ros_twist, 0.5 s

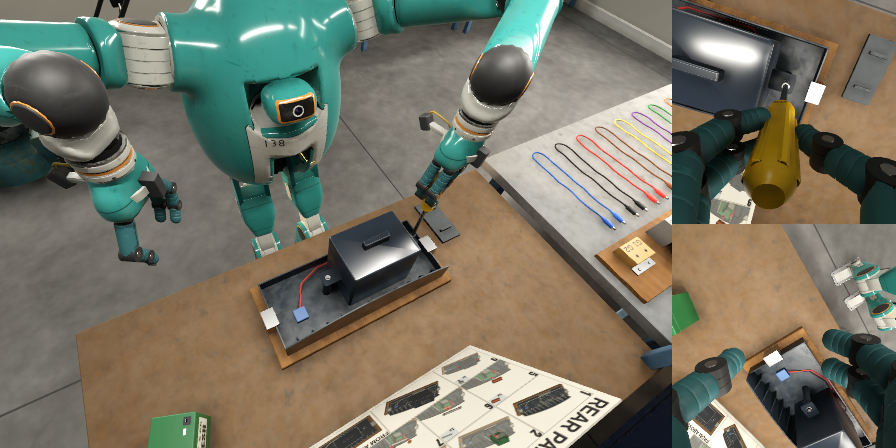R 367 -306 308, 0 0 -100, -86 51 0, 55, tips 0 -37 146, 12 35 147, -12 35 147. L 458 154 267, -1 -6 -100, -24 97 -5, 14, tips 0 14 143, 12 -17 145, -12 -16 145. Base. Camera 706 -221 742, -47 30 -83, 47 88 6

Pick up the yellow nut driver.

right_twist: {linear: {x: 0.000, y: 0.000, z: 0.000}, angular: {x: 0.00, y: 0.00, z: 0.00}}
right_gripper: {position: 0.056}
right_thumb: {thumb_x: 0.000, thumb_y: 0.000, thumb_z: 0.000}
right_index: {index_x: 0.000, index_y: 0.000, index_z: 0.000}
right_middle: {middle_x: 0.000, middle_y: 0.000, middle_z: 0.000}
left_twist: {linear: {x: 0.000, y: 0.000, z: -0.002}, angular: {x: 0.00, y: 0.00, z: 0.00}}
left_gripper: {position: 0.020}
left_thumb: {thumb_x: 0.000, thumb_y: 0.070, thumb_z: 0.039}
left_index: {index_x: 0.000, index_y: -0.069, index_z: 0.034}
left_middle: {middle_x: 0.000, middle_y: -0.059, middle_z: 0.027}
cmd_vel: {linear: {x: 0.000, y: 0.000}, angular: {z: 0.000}}
